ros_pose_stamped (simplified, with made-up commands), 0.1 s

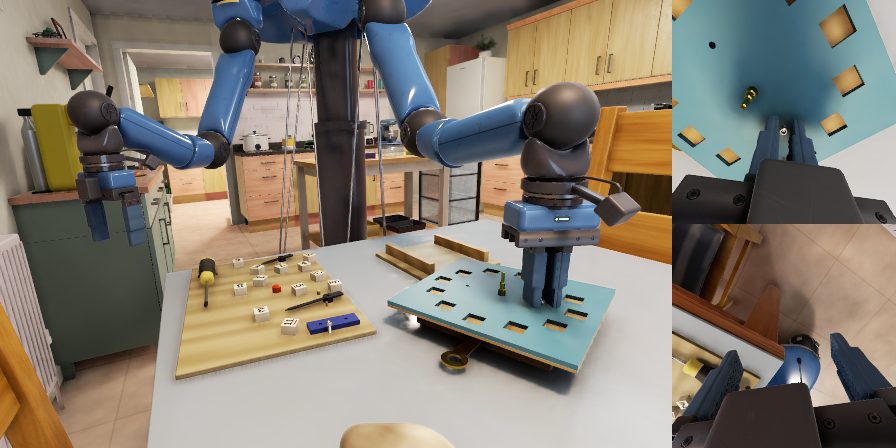R 590 -148 103, 0 0 -100, 0 -100 0, 94. L 506 560 54, 0 0 -100, -40 92 0, 14. Base. Camera 1005 506 267, -88 -42 -24, -42 91 -5
right_pose: {position: {x: 0.5902, y: -0.1483, z: 0.1025}, orientation: {x: 1.000, y: 0.001, z: 0.000, w: 0.001}}
right_gripper: {position: 0.0940}
left_pose: {position: {x: 0.5062, y: 0.5604, z: 0.0540}, orientation: {x: 0.205, y: -0.979, z: 0.001, w: 0.001}}
left_gripper: {position: 0.0143}
base: {forward: 0.0000, left: 0.0000, turn_left: 0.000}

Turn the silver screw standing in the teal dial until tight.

right_pose: {position: {x: 0.5903, y: -0.1481, z: 0.1025}, orientation: {x: 1.000, y: 0.001, z: 0.000, w: 0.001}}
left_pose: {position: {x: 0.5064, y: 0.5605, z: 0.0536}, orientation: {x: 0.211, y: -0.977, z: 0.001, w: 0.001}}
base: {forward: -0.0001, left: 0.0000, turn_left: 0.000}
